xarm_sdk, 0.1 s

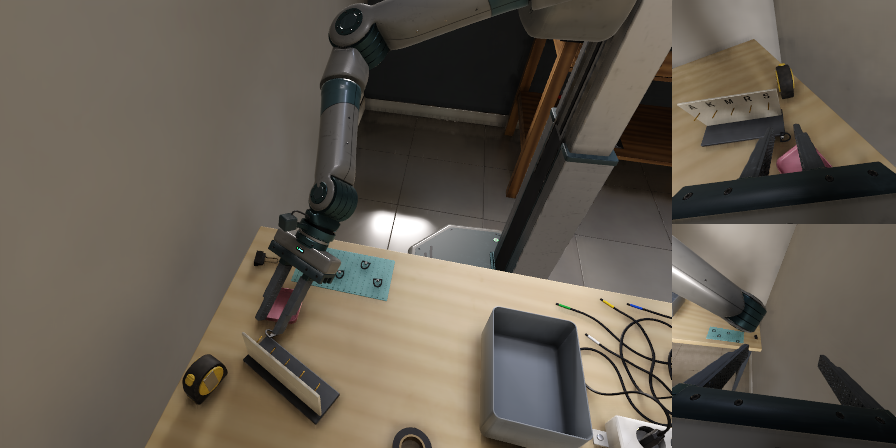R 509 23 442, 46 78 -43, 88 -36 30, 128. L 562 677 41, 36 63 -69, 87 -49 0, 36. Camera 362 1061 739, 13 -68 -72, -98 -18 -1
right.set_servo_cartesian([509.0, 22.7, 442.2, 144.7, -58.3, 98.9])
right.set_gripper_position(850)
left.set_servo_cartesian([561.8, 676.7, 41.4, 179.8, -46.1, 60.8])
left.set_gripper_position(236)

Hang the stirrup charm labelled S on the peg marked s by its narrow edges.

right.set_servo_cartesian([509.1, 22.6, 442.1, 144.6, -58.3, 99.0])
left.set_servo_cartesian([562.1, 678.4, 37.8, 179.8, -46.1, 60.7])
left.set_gripper_position(210)
